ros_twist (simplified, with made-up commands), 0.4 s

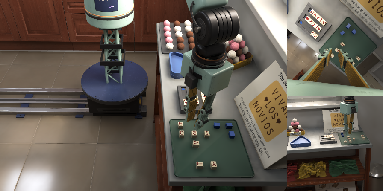R 970 369 83, -1 -1 -100, 83 55 -2, 32. Base. Camera 1583 189 751, -73 1 -68, 0 100 1

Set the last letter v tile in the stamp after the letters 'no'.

twist: {linear: {x: 0.099, y: 0.005, z: -0.017}, angular: {x: 0.00, y: 0.00, z: 1.46}}
gripper: {position: 0.032}
cmd_vel: {linear: {x: 0.000, y: 0.000}, angular: {z: 0.000}}
